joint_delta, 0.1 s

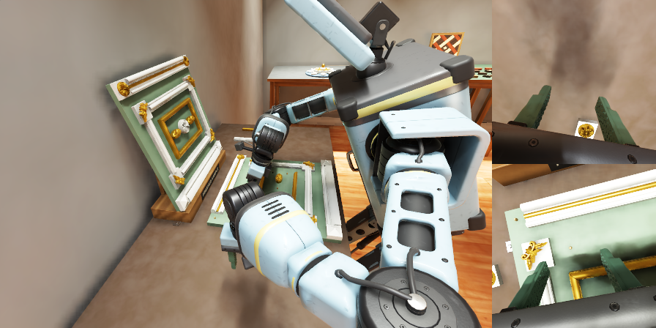R joints 93 4 -81 105 48 -103 91, 440 58 90, 36 1 -93, 1 -100 0, 72. L joints 109 79 -94 127 -97 83 -38, 375 363 89, 0 0 -100, 100 6 0, 63. Torso joints 420. Base. Camera 279 713 623, 21 -81 -54, -98 -22 -5

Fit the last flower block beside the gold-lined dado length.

R547603474611582520541500 L498440499473496498540500 T499 B500500500
